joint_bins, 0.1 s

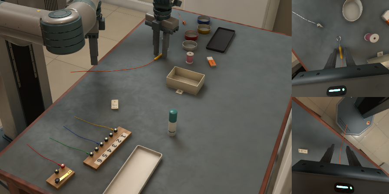R joints 98 3 -93 131 94 -83 87, 321 56 851, 0 -1 -100, -65 76 0, 49. L joints 101 61 -110 131 87 -79 159, 453 300 798, 0 0 -100, 100 -2 0, 30. Torso joints 577. Camera 1187 -805 1653, -45 63 -63, 80 60 1

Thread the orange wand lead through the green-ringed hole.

126 127 124 128 123 129 132 95 131 129 130 129 131 125 127 59 128
